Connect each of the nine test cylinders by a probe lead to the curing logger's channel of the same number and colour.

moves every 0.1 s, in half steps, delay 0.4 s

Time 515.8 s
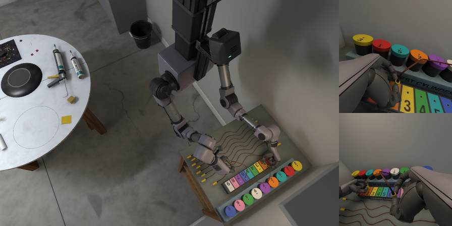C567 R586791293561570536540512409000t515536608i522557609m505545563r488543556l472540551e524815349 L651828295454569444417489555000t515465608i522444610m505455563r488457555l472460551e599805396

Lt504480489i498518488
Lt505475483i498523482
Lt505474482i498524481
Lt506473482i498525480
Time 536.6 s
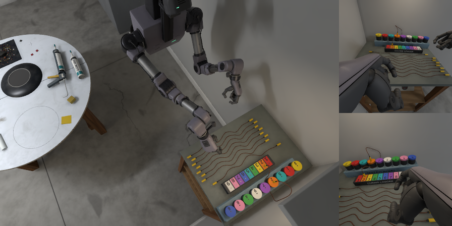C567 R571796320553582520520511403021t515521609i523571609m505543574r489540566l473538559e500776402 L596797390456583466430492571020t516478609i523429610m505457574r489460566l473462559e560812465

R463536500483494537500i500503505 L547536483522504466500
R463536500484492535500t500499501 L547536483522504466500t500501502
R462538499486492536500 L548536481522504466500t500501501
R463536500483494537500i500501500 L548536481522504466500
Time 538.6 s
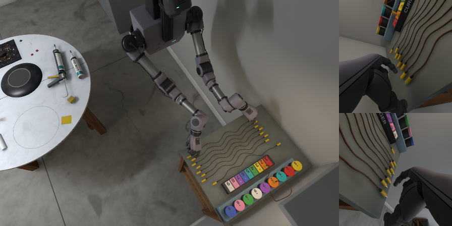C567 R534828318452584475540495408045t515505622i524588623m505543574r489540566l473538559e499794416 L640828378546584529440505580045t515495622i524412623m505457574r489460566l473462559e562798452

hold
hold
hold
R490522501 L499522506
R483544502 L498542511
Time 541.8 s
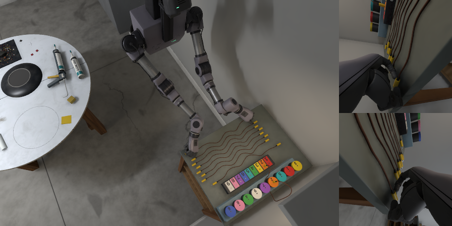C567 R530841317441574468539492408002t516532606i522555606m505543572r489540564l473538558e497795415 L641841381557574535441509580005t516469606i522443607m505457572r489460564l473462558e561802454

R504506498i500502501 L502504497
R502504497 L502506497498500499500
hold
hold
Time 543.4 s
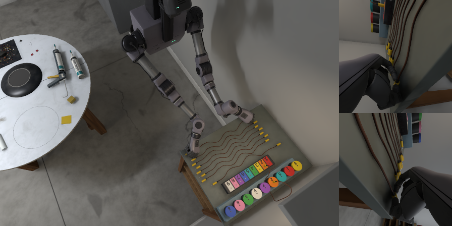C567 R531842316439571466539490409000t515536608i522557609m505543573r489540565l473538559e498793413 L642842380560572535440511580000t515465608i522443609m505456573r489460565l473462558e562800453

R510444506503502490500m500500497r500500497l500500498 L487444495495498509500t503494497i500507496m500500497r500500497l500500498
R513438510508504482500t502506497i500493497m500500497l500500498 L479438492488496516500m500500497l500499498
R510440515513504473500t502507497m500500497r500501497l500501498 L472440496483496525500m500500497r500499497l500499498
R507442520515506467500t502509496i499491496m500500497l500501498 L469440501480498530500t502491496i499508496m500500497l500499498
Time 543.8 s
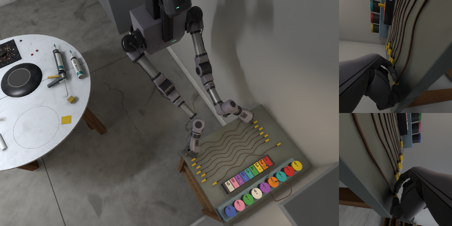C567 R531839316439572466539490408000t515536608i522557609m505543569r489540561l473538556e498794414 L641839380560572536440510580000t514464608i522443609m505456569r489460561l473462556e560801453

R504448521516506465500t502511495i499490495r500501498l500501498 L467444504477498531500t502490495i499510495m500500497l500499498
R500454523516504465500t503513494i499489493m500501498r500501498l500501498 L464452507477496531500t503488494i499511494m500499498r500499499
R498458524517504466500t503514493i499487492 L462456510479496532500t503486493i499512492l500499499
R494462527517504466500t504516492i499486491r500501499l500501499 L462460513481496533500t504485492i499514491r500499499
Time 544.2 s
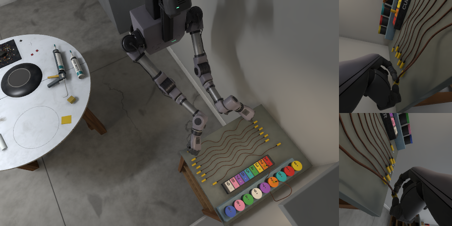C567 R534827319451583473535491407000t515535608i522557609m505544566r488541558l473538554e499795418 L636827379548583529437509577000t515465608i522444609m505456565r488460558l473461553e558801452

R492462526516504468500m500501499r500501499 L464462514479498532500t504484491i499515490r500499499
R490464529517504466500t504517491i499485490 L461464515479498532500t505483491i499516490r500499499
R487468530517504466500 L460468516479498532500
R485468530517502466500 L460468516479496532500
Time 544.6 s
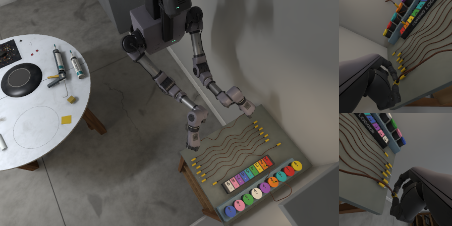C567 R535818325473595485530494405000t515536608i522556609m505544563r488542556l472540551e499797420 L628817380527595515434507575000t514464608i522444610m505455563r488458557l472460551e556802453

R486468531516502465500 L459468518479496532500
R485470533517502466500 L458470517479498532500
R484472535517502466500t504515493i499486492 L457472519478498534500
R482470536517502466500t503512494i499488493 L457472519478498534500
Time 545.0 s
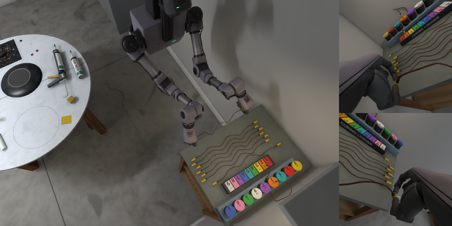C567 R533811331498600497527498404000t515536608i522557609m505545562r488543555l472540551e496800420 L618810383505600500432503573000t515465609i522444610m505455563r488457556l472460551e557804455

R482472536517502466500t504514493i499486492 L457472519481498533500
R481470537517502466500t504516491i499485490 L457472519481498533500
R482472538517502466500 L457474519479498532500
R481472540517500463500 L456474521478498534500
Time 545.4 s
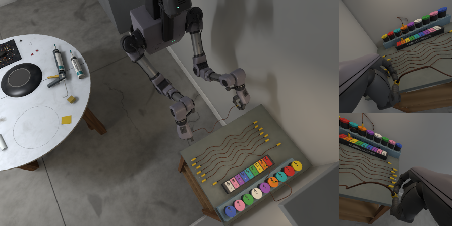C567 R531804339523597508526502403000t515536608i522557610m505545562r488543555l472540551e491804420 L608804386482597484430499571000t515465609i522444610m505455563r488457556l472460551e558807459

R481472540517500463500 L456474521478498534500
R481474537516500468500 L459476518480498530500
R485478530513502473500 L466480515483498525500
R490484522509500480500 L475484511489500519500t504484492i499514491
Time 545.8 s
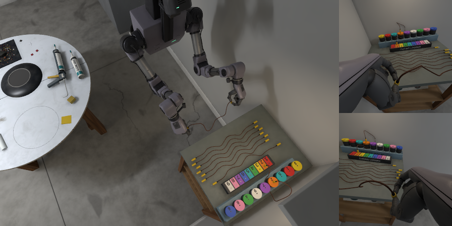C567 R528798348546587519525508404000t515536609i522556610m505545562r488543555l472540551e483810420 L598797389461587469430493571000t515465609i522444610m505455563r488457556l472460551e559811465

R496492511506500490500t504515492i499486491 Lt504486493i499513492
Rt504513493i499487492 Lt503491496i499508495m500500499r500499500l500499499
Rt503508496i499492495r500501500l500500499
Lt503492496
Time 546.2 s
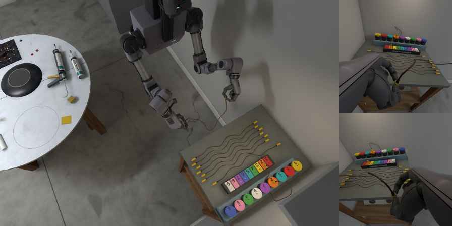C567 R526792355564572527527511404000t515536609i522556610m505545562r488543555l472540551e472815420 L589792393445572458430489571000t515465609i522444610m505455563r488457556l472460551e560815471

hold
hold
L501500498
hold
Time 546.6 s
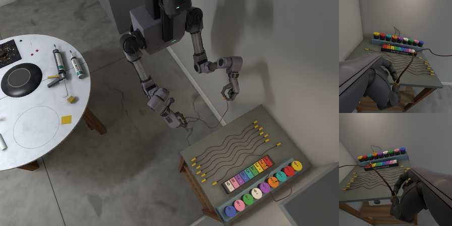C567 R525791356566570528527512405000t515536609i522556610m505545562r488543555l472540550e471815420 L588791393443570457431488571000t515465609i522444610m505455562r488456555l472459550e560815471

hold
hold
hold
hold
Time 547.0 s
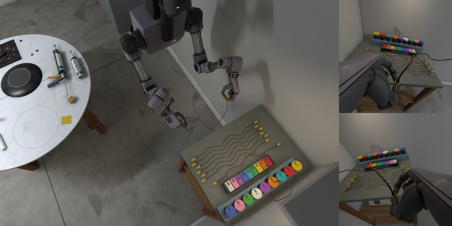C567 R525791356566570528527512405000t515536609i522556610m505545562r488544555l472540550e471815420 L589791393443570457431488571000t515465609i522444610m505455562r488456555l472459550e560815471

hold
B502499502
B508495506
L501500498 B516490512
B525485519
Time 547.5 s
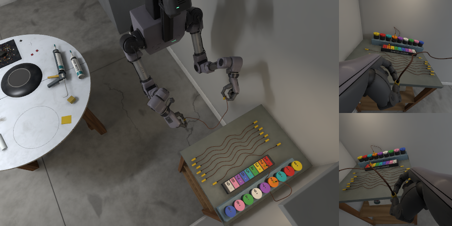C567 R525791356566570528527512405000t515536609i522556610m505545562r488544555l472540550e471815420 L589791393443570457431488571000t515465609i522444610m505455562r488456555l472459550e560815471

B533480526
B540476532
B547473537
B553470541
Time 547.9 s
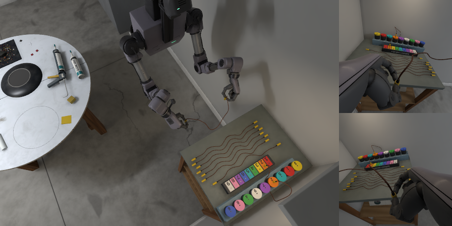C567 R528792352565570529529513405000t515536609i522556610m505545562r488544555l472540550e474815412 L591792390444570456429488570000t515465609i522444610m505455562r488456555l472459550e561815466

B556468543
B558466530
B559464511
B560462499
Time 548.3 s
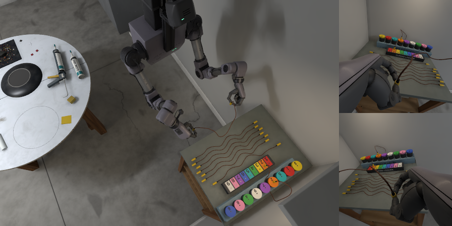C567 R545791334561570537540512409000t515536609i522556610m505545562r488544555l472540550e483815389 L603792379450570450422488561000t515465609i522444610m505455562r488456555l472459550e564815452

B559463499
B557464499
L502500501 B553467500
B549469500
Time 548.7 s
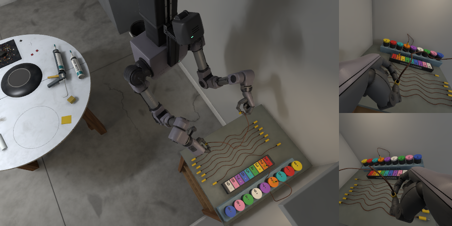C567 R556791308559570540545512411000t515536609i522556610m505545562r488544555l472540550e492815360 L612791356452570447419488557000t515465609i522444610m505455562r488456555l472459550e569815428

B542474500
B536477500
B529482500
B521487500
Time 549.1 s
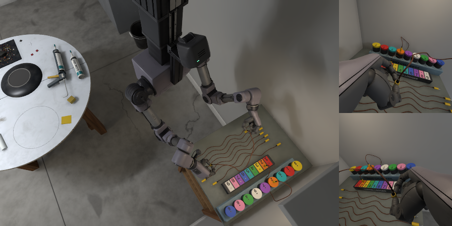C567 R561791280559570540545512411000t515536609i522556610m505545562r488544555l472540550e496815333 L616791328452570447419488557000t515465609i522444610m505455562r488456555l472459550e573815400

B514492500
hold
hold
hold
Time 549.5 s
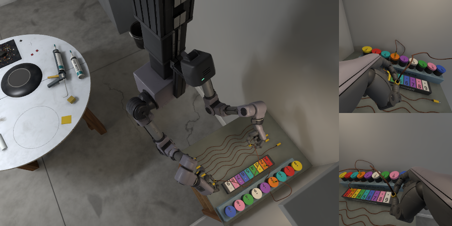C567 R563791266559570540545512412000t515536609i522556610m505545562r488544555l472540550e498815318 L618791314452570447419488557000t515465609i522444610m505455562r488456555l472459550e576815385

hold
hold
hold
hold
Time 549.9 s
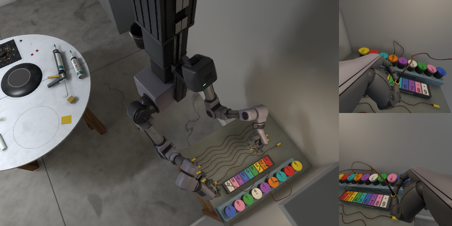C567 R564791264559570540545513412000t515536609i522556610m505545562r488544555l472540550e499815316 L619792312452570448419488557000t515465609i522444610m505455562r488456555l472459550e576815384

L536508495500502500500
L573516489500504500500
L596518488498506499500t503490495i499509495m500500501
L603520486497506500500t503489494i499510494
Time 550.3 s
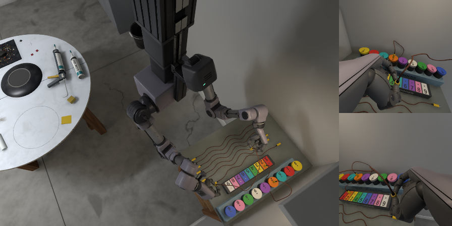C567 R563791264559570540545512411000t515536609i522556610m505545562r488544555l472540550e499815316 L619792312452570447419488557000t515465609i522444610m505455562r488456555l472459550e576815384

L603526486497506500500t503487493i499512492
L603530486497506500500t504485492i499513491
L603538486497506500500t504484491i499515490
L597546486496508502500t504482490i499516489
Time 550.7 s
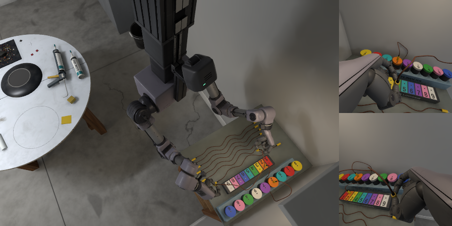C567 R564791264559570540545512411000t515536609i522556610m505545562r488544555l472540550e499815316 L634795310450570449421488560000t515465609i522444610m505455562r488456555l472459550e592810391

L581562486494508500500
L564574484494508500500
L535578488
L509566489500502500500
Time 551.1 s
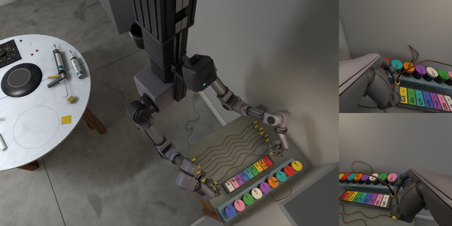C567 R564791264559570540545512411000t515536609i522556610m505545562r488544555l472540550e499815316 L657803307446569451426488566000t515465609i522444610m505455563r488456555l472459550e605801392

L497542495
hold
Lt505484491i499514490
Lt504489495i499510494m500500499
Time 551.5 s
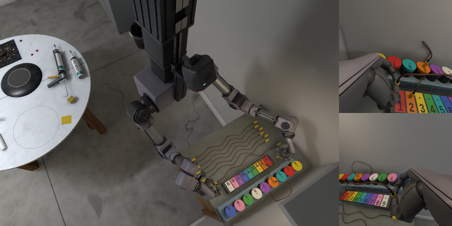C567 R564791264559570540545512411000t515536609i522556610m505545562r488544555l472540550e499815316 L666817305443567452429489569000t515465609i522444610m505455563r488456555l472459550e608795389

L498500499t503491496i499508496
hold
hold
hold
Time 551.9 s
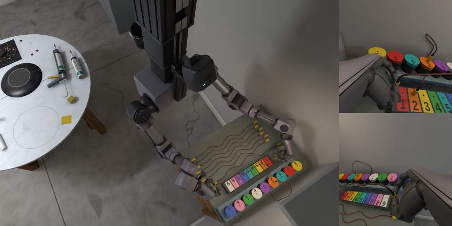C567 R564791264559570540545512412000t515536609i522556610m505545562r488544555l472540550e499815316 L665820304443567452429489569000t515465609i522444610m505455563r488456555l472459550e608796389

hold
L497500500
hold
L500500500
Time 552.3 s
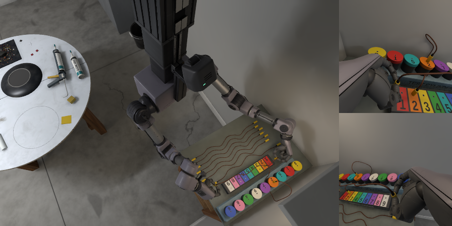C567 R564791264559570540545512411000t515536609i522556610m505545562r488544555l472540550e499815316 L665820304443567452429489569000t516465609i522444610m505455562r488456555l472459550e607796389

hold
L497500497
L488506489499500502500
L480514483
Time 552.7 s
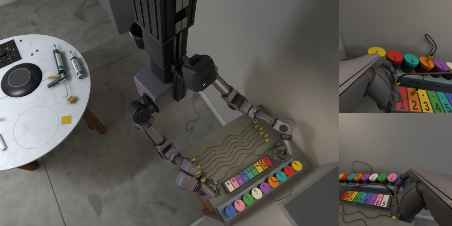C567 R563791264559570540545512411000t515536609i522556610m505545562r488544555l472540550e499815316 L665820304443567452429489569000t516465609i522444610m505455562r488456555l472459550e607796389

L476516479499500504500
L477514480
L485514487500500503500
L491514492
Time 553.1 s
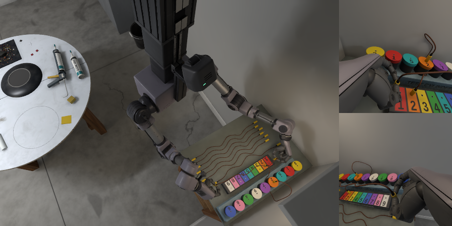C567 R564791264559570540545512411000t515536609i522556610m505545562r488544555l472540550e499815316 L663821302443567452429489569000t516465609i522444610m505455562r488456555l472459550e606797388

L497512497
L498510499
L500508500
L500506500
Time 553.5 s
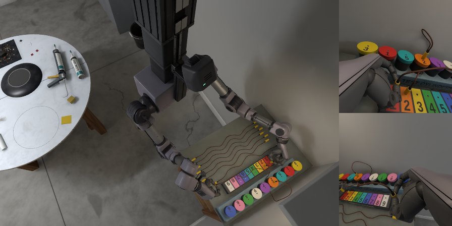C567 R564791264559570540545512411000t515536609i522556610m505545562r488544555l472540550e499815316 L659825299441565452429487569000t516465609i522444610m505455562r488456555l472459550e604798386

L500506500
L500506500
hold
hold
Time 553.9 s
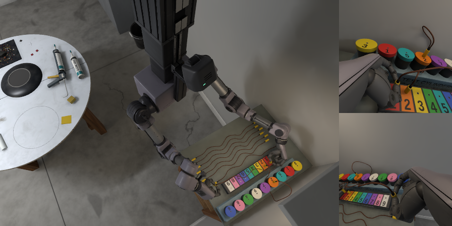C567 R564791264559570540545512411000t515536609i522556610m505545562r488544555l472540550e499815316 L659826299441565452429487569000t516465609i522444610m505455562r488456555l472459550e603798386

hold
hold
hold
hold
hold
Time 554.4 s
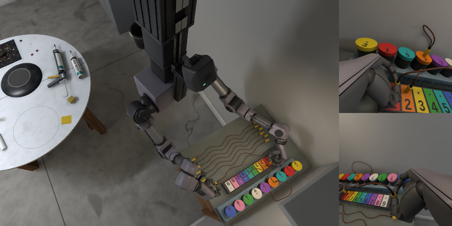C567 R564791264559570540545512411000t515536609i522556610m505545562r488544555l472540550e499815316 L659827299441565452429487569000t516465609i522444610m505455562r488456555l472459550e603798386

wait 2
L499502502
L499504502
L500506503
L497506503t502490495i499510494m500500501
L497506503t502488494i499511493
Lt503486493i499513491
Lt503485492i499514490
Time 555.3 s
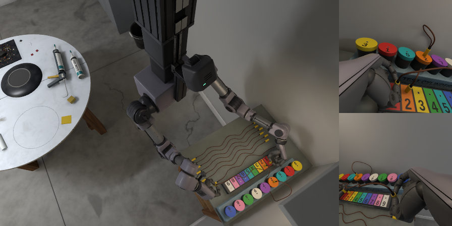C567 R564791264559570540545512411000t515536609i522556610m505545562r488544555l472540550e499815316 L659827299442565452429487569000t516465609i522444610m505455562r488456555l472459550e603799387

Lt503483491i499516489
hold
hold
hold
